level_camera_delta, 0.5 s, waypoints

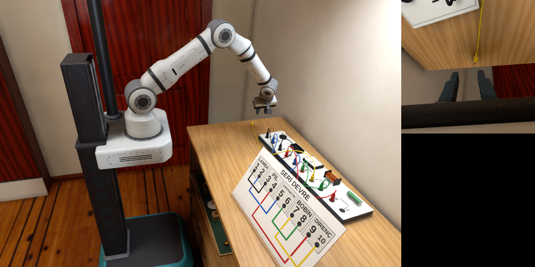R 342 678 1335, 4 85 53, -99 11 -10, 32. Base. Camera 817, 1 53 85, 100 -2 0

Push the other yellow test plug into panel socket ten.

R482571553525513514500 B500500500
